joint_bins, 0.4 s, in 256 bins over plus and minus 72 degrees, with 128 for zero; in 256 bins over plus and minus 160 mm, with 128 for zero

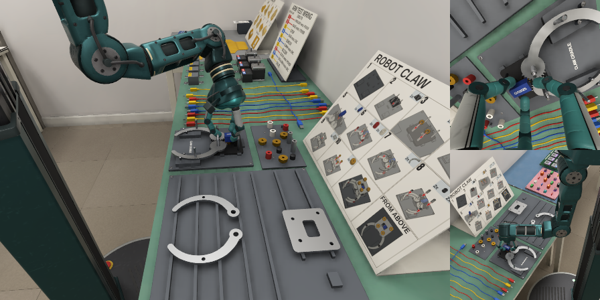R joints -5 -3 98 -40 -95 -89, 362 -46 51, 2 1 -100, -1 100 0, 36, tips 0 -28 152, 21 12 152, -22 13 152. Torso joints 811. Base. Camera 17 -581 446, 43 69 -58, 84 -54 -2

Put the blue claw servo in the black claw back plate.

130 129 138 127 121 120 52 128 133 128 125 126 128 132 127 128 128 128 128 128
